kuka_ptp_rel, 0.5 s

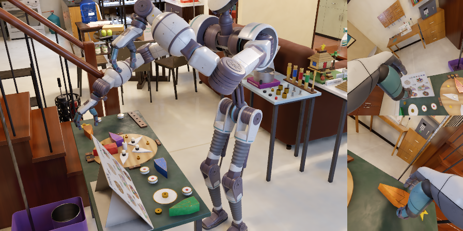R joints 35 68 -39 94 41 -50 49, 662 -557 859, 0 1 -100, 95 -31 0, 75, tips 21 10 153, 30 106 155, 6 106 155. L joints 100 26 -58 103 58 -108 62, 693 7 1371, -1 0 -100, -100 0 1, 50, tips 22 -23 153, 30 -93 155, 6 -93 154. Torso joints 547. Camera 1435 1262 1819, -56 -70 -43, -77 64 -3

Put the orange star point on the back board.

R: PTP_REL {A1 -0.76, A2 -1.22, A3 -0.13, A4 -1.20, A5 -1.68, A6 0.82, A7 0.84}
R: GRIP(61.2)
R: SET_thumb({thumb_x 0.1, thumb_y 4.2, thumb_z 0.0})
R: SET_index({index_x 0.0, index_y -2.9, index_z 0.0})
R: SET_middle({middle_x 0.0, middle_y -2.9, middle_z -0.5})
L: PTP_REL {A1 -0.02, A2 0.04, A3 0.02, A4 0.07, A5 0.02, A6 -0.01, A7 0.02}
L: GRIP(50.7)
